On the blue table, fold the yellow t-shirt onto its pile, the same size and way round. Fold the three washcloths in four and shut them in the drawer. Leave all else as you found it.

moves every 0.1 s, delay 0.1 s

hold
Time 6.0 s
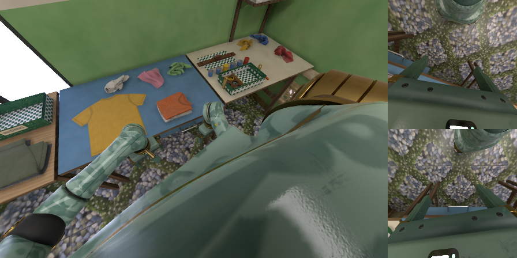C560 R520659333500600500422500437110e549612266 L451649300500600501422501437110e414590238 E460560

Re506500503
Re515500507
Re519499509
hold
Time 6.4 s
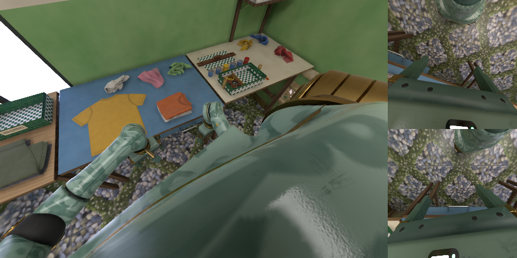C560 R520659333500600501422500437110e552612268 L451650300500600501422501437110e414590238 E460560

hold
R500499499
hold
hold
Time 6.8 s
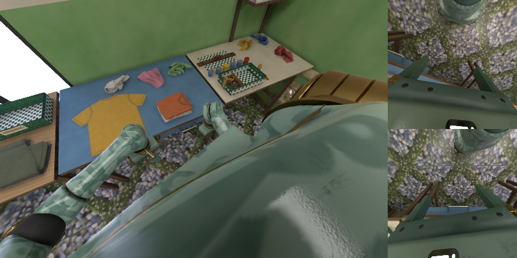C560 R520659333500600500422500437110e554612269 L451650300500600501422501437110e414590238 E460560

hold
B501500501
B503500502
B506499504
B509499506
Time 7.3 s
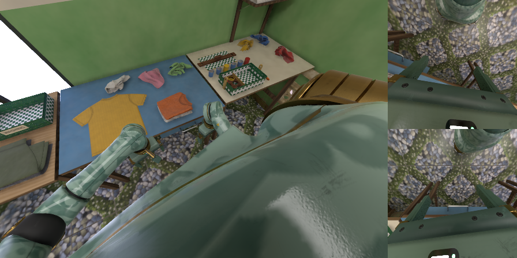C560 R520659333500600500422500437110e555612269 L451650300500600501422501437110e414590238 E460560

B513499507
B516499509
B518499511
B521498513
